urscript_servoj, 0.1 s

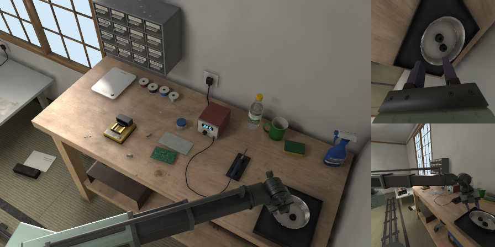R joints 57 158 181 0 -70 -90, 486 -673 1003, 19 -29 -94, 52 -79 34, 41. Torso joints 705. Base. Camera -168 -476 2186, 62 17 -76, 27 -96 0
servoj([0.9965, 0.158, 0.181, 0.0009, -1.2217, -1.5777])
rq_move(145)
set_torso([0.705])
set_base([0.000, 0.000, 0.0000])

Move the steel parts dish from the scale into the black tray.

halt
